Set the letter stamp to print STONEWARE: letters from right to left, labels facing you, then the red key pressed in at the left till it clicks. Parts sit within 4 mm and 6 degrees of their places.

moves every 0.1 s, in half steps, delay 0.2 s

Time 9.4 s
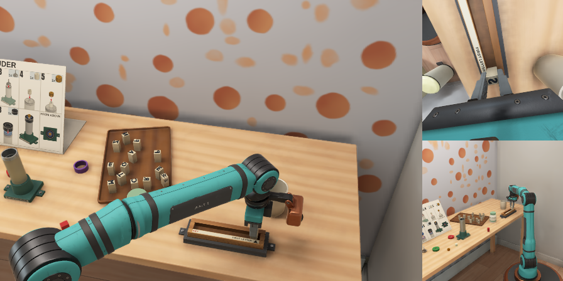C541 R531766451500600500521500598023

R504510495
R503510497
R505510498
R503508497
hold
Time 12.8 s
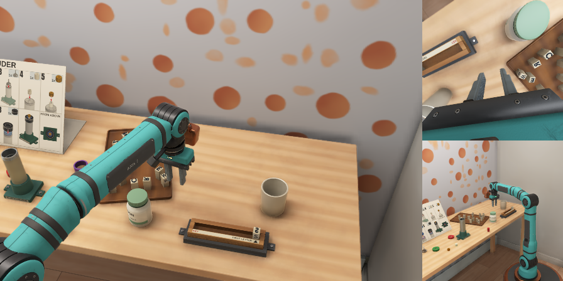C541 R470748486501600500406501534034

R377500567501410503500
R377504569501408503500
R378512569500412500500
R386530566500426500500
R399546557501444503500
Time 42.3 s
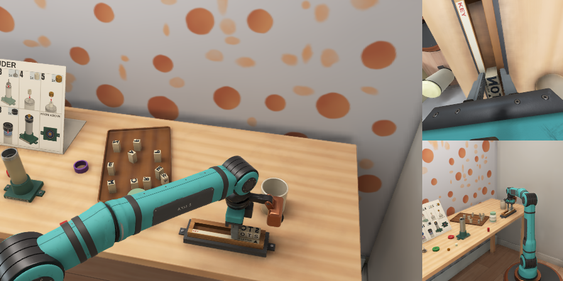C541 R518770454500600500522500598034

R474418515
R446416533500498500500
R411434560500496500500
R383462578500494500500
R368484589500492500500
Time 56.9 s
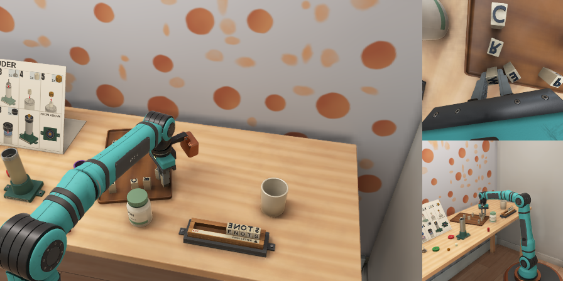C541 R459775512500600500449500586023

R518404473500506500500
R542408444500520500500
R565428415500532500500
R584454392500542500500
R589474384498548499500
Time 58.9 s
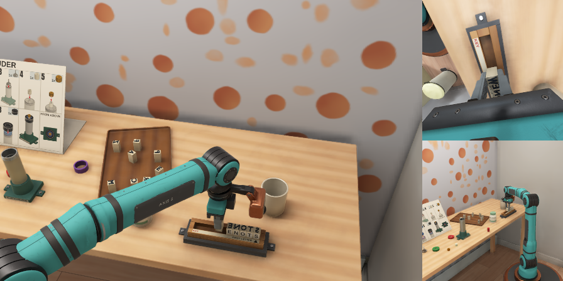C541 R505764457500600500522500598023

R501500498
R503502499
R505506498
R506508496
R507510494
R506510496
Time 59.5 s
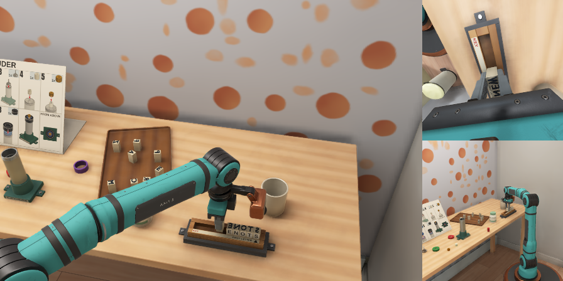C541 R506766457500600500522500598023

R506510496
R503510497
R504510495
R504510495
R504508495
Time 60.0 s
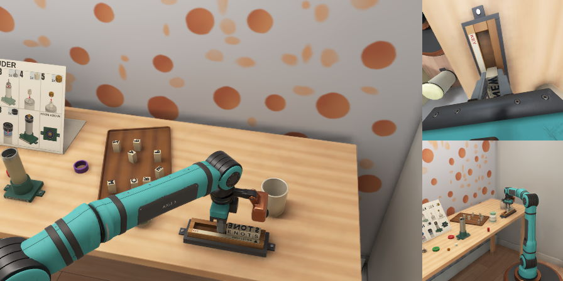C541 R507768456500600500522500598023

R503506497
hold
hold
R500498496500500500511
hold
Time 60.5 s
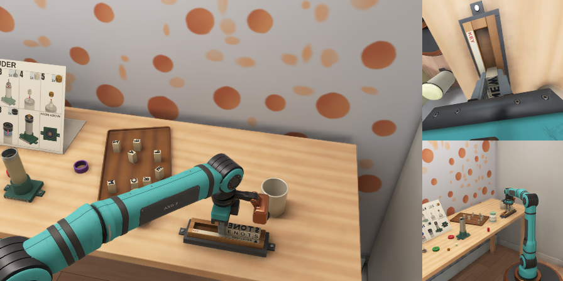C541 R508770456500600500522500598023

hold
R499478497
R498454499
R494420504
R488396512500498500500
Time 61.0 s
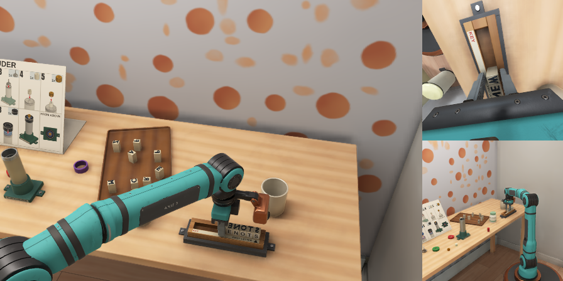C541 R508769456500600500522500598034

R461398540500490500500
R429424574500480500500
R401456603500468500500
R391478616500458500500
R387490619502452501500
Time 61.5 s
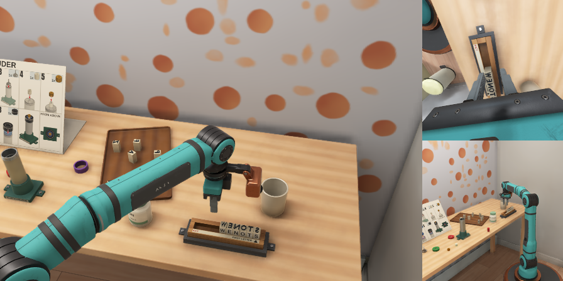C541 R500750465500600500515500599034

R387496619501450503500
R386498618501450503500
R387500621501448503500
R387500621502448501500
R387500621502448501500
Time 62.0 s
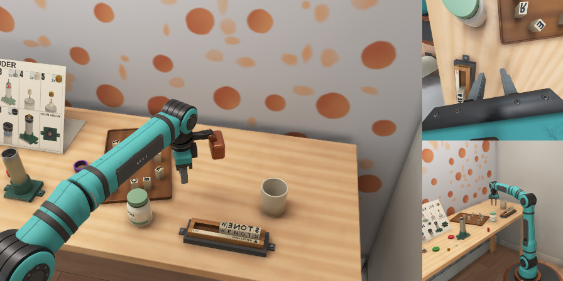C541 R476748492500600499478501598034

R387498621502448501500
R385500620501448503500
R387502621501450503500
R387506619502450501500
R392520613502456501500
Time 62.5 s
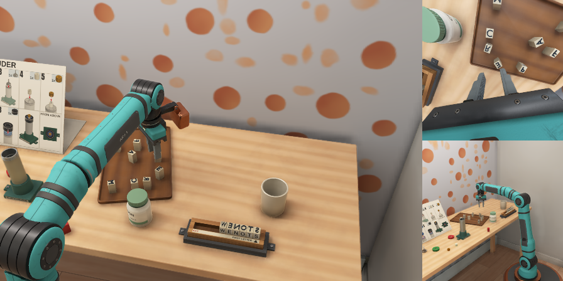C541 R451748519500600499442501581034

R402538601502464501500
R427558577501476503500
R453572547501486503500
R478572521
R491560505
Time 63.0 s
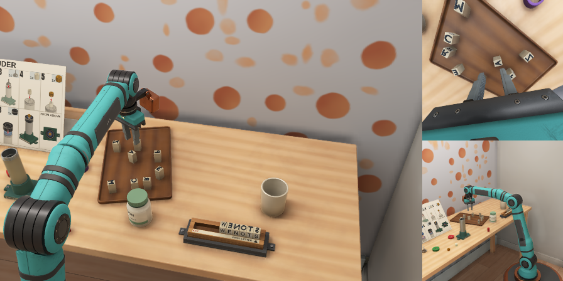C541 R430756541500600500421501562034

R497538501
R498518499
hold
hold
hold
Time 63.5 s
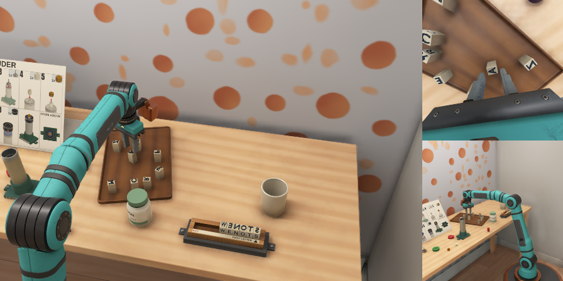C541 R428766543500600500421500561034

R501510498
R502522496
R502536496
R499540497
R499534497
R499520497
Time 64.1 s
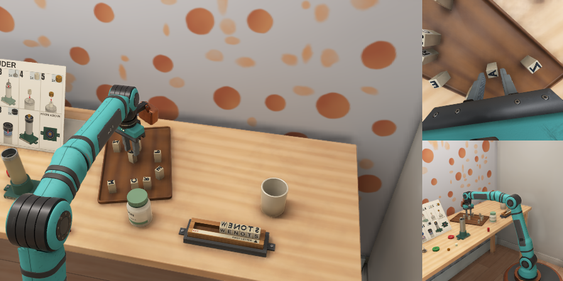C541 R428771543499600500421500561034

R499506497501500498500
hold
hold
R499498497500500500467
hold
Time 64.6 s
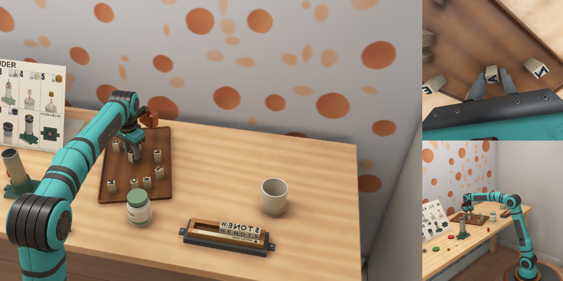C541 R428775543500600500421500561034

hold
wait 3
R499472497
R502444494
R512410483500494500500
R527396464500486500500
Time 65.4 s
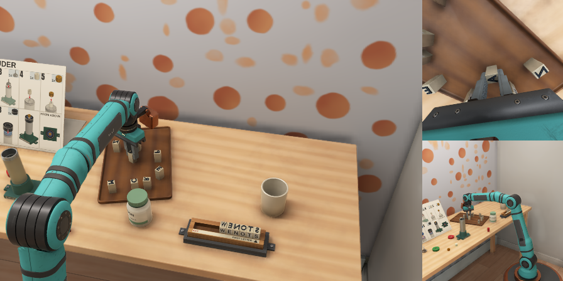C541 R428775543500600500421500561023

R554406432500464500500
R578430401500440500500
R596458380500420500500
R601480374500410500500
R603492373500408500500
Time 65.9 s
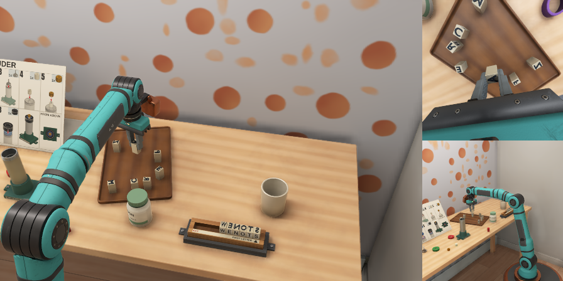C541 R437756533500600500410500544023

R603496373500406500500
R604496371498406499500
R604496371498404499500
R604498371498406499500
R604498371500406500500
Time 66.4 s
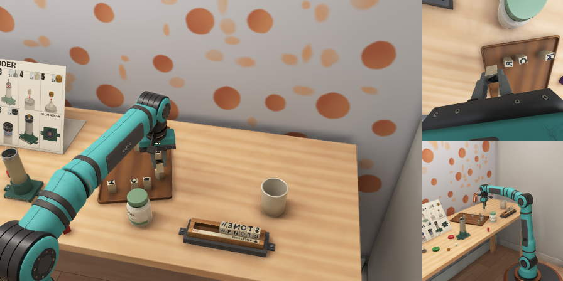C541 R460754505499600501403500476023

R604498371501406498500
R603500373499406497500
R600508380499414497500
R593516390498428499500
R578528410498450499500
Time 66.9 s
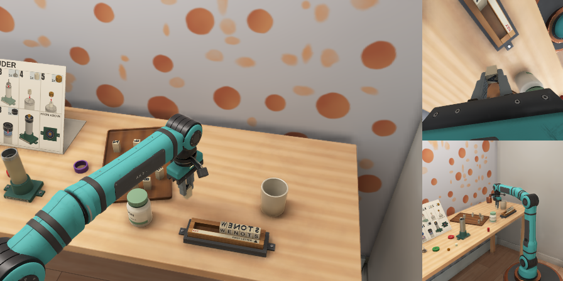C541 R483754477500600501444501417023

R561538430498470499500
R540544458
R522542479
R508528491
R502512496
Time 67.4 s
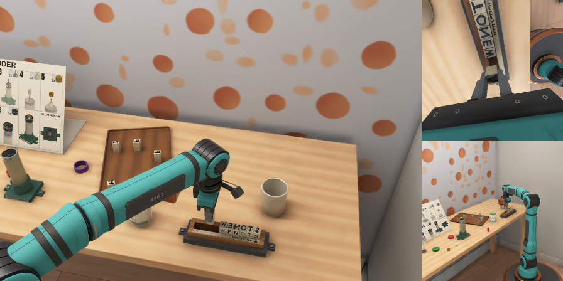C541 R499761459500600501478500402023

hold
hold
hold
R501502498
R503506497
R506508496
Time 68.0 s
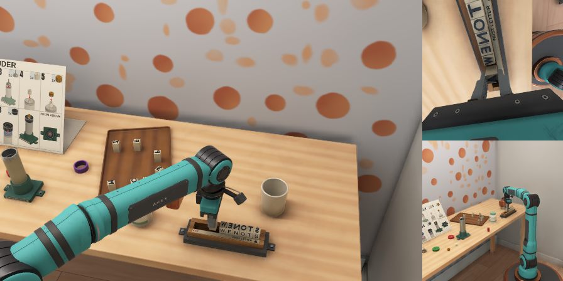C541 R500765458500600500478500402023

R507508494
R506508496
R506510496
R506510496
R506510496
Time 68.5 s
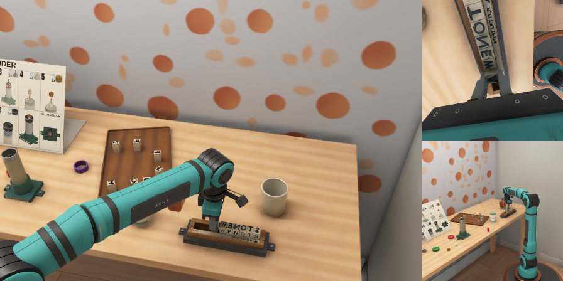C541 R502767458500600500478500402023

R504510495
R503508497
R503508497
R503504497
hold
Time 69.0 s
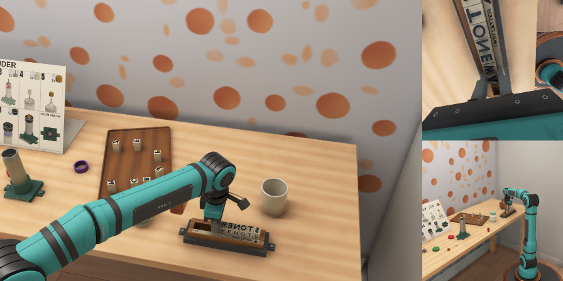C541 R503770457500600500478500402023

hold
hold
R499498497500500500510
R499498497500500500508
hold
hold
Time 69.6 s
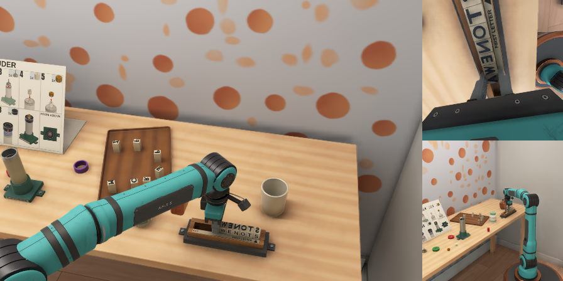C541 R504770457500600500478500402033

R499490497
R499468497
R498440499
R496408500
R480398515500506500500
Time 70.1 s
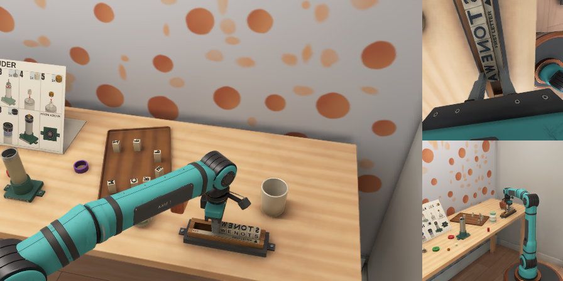C541 R503767457500600500478500402031

R449412543500524500500
R416438573500546500500
R393464591501566498500
R385480599501576498500
R385492600500582500500
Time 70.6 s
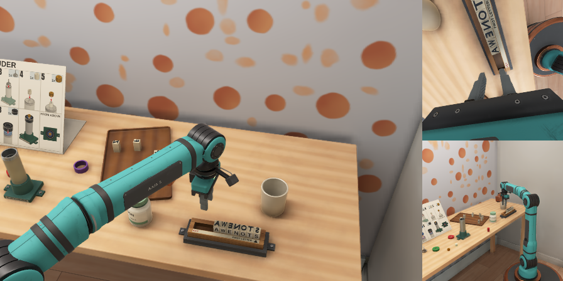C541 R494750466500600500461500408031

R385496600502584501500
R385500600502584501500
R383502600502584501500
R385508600502584501500
R391518596502580501500
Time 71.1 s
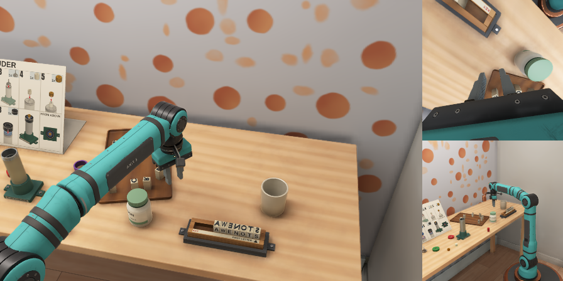C541 R469748488501600499414500448031

R401536583502568501500
R421552566502550501500
R449568543502530501500
R472568520
R489560506
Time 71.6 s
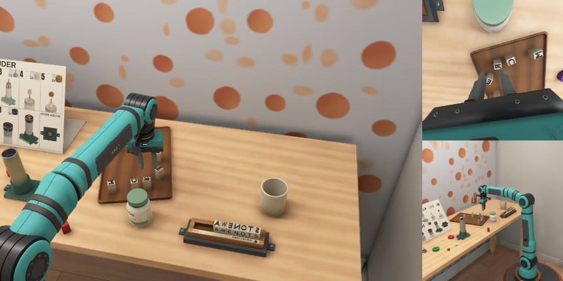C541 R447756508500600499400500498031

R496544500
R498524499
hold
hold
hold
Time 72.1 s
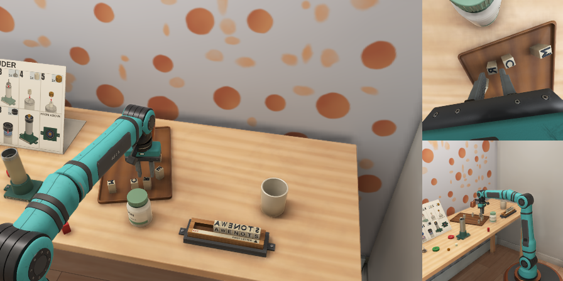C541 R445767509500600500400500501031

R499508497
R499520497500498500500
R499536497
R499542497
R499534497
R499520497
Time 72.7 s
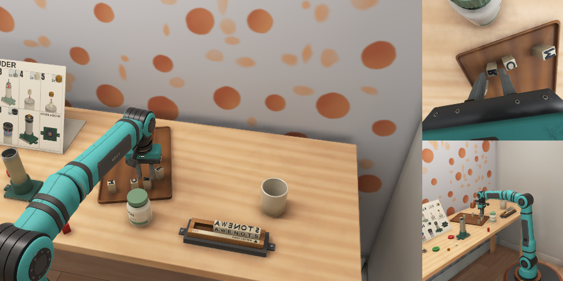C541 R445770510500600500400500500031

hold
hold
hold
R499496497501500498470
hold
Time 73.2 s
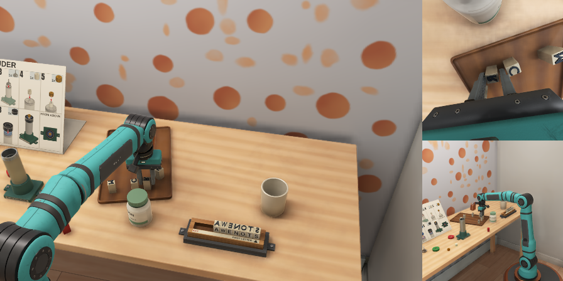C541 R445775509500600500400500500031

hold
hold
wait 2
R499474497
R502450496
R509418489500496500500
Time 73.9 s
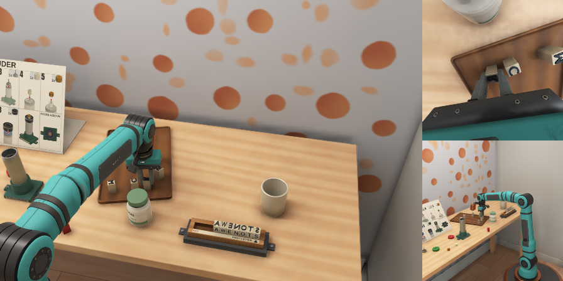C541 R445775509500600500400500500023

R521404476500486500500
R546408448499464502500
R571428422499440502500
R590454402500424500500
R598474394500416500500
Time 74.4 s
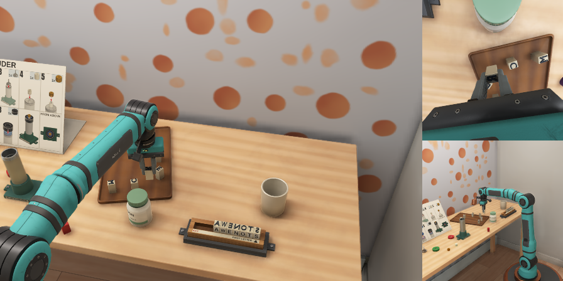C541 R450758504500600500401500486023

R602488391500414500500
R604496390498414499500
R604500390498414499500
R602504391499414497500
R597512398498420499500
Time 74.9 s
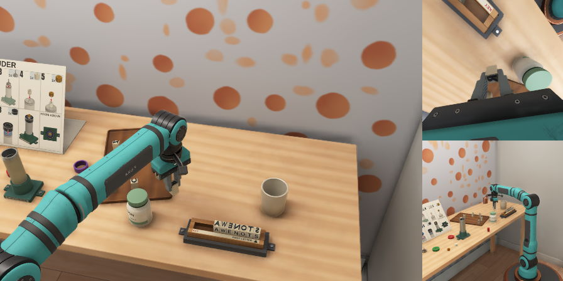C541 R475753479499600500434500425023

R587518409498430499500
R573530427498450499500
R557540444499470497500
R537544466501486498500
R519540482
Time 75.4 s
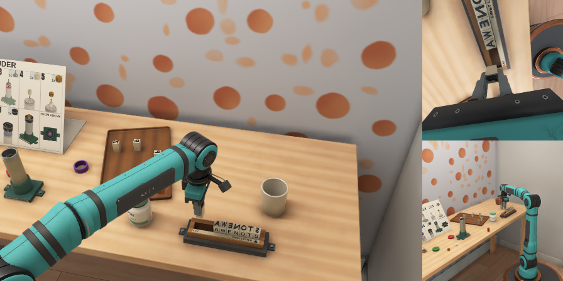C541 R492758462499600500475500403023

R508526492500498500500
R502512496
hold
hold
hold
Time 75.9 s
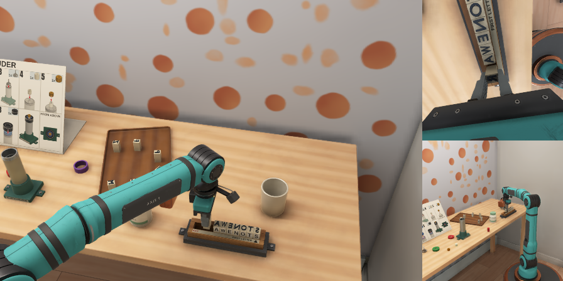C541 R496764459500600500479500402023

R499500497
R502504496
R503506497
R506508496
R506508496
R506510496
R506510496
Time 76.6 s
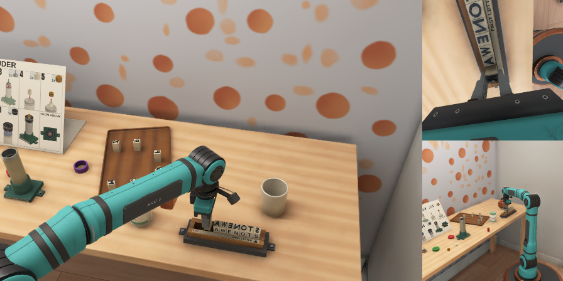C541 R496766459500600500479500402023

R504510495
R504510495
R503510497
R503508497
R503506497
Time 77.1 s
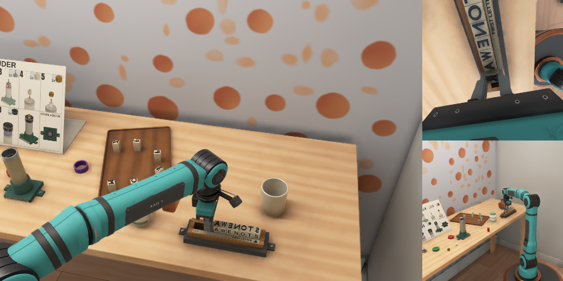C541 R498768458500600500479500402023

R503502497
R502500496
hold
hold
R499498497500500500511
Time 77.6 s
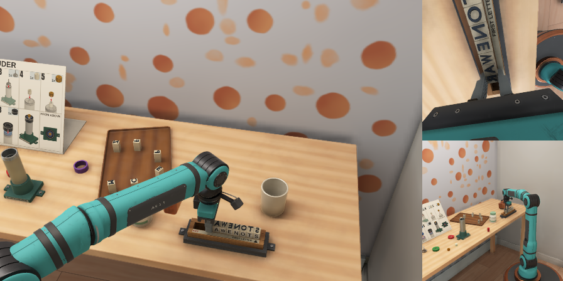C541 R499770458500600500479500402023

hold
hold
hold
R499490497
R499466497
R497436501
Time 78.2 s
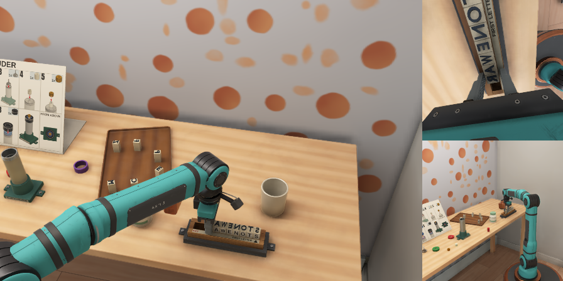C541 R499770458500600500479500402034

R492404509
R477394529500504500500
R451412568500512500500
R427442603500520500500
R409470629500526500500
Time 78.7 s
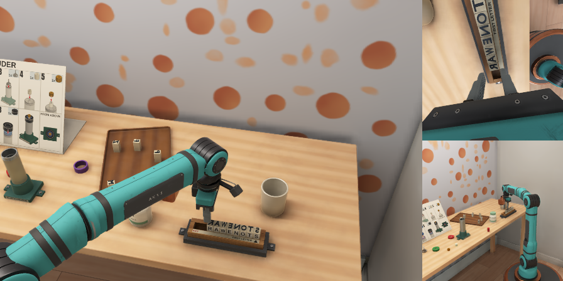C541 R497756460500600500478500402034

R403486634500528500500
R402494636502528501500
R402500636502530501500
R402504636502530501500
R403512633502528501500
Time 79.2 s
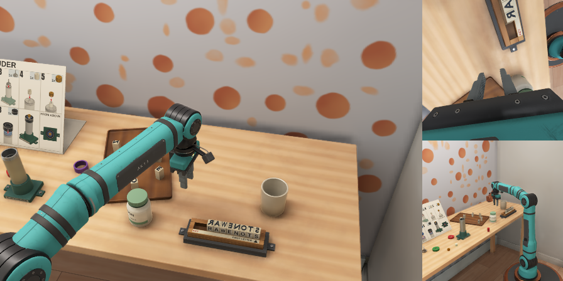C541 R479748487500600499461500408034

R409526624502526501500
R423544606502522501500
R446566575502514501500
R466576542502508501500
R485570515
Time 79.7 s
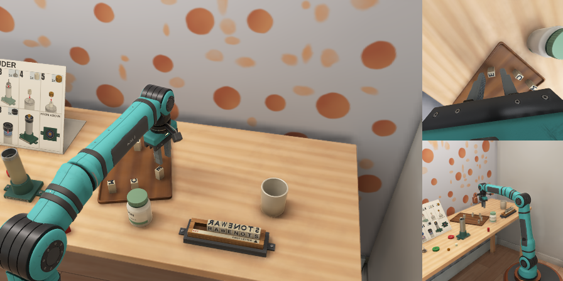C541 R459752515500600499442500418034

R494552504
R498530499
hold
hold
hold
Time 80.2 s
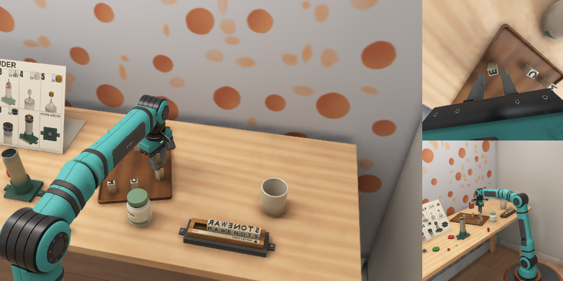C541 R455766521500600500440500420034

R499508497
R499520497
R499536497
R499540497
R499534497
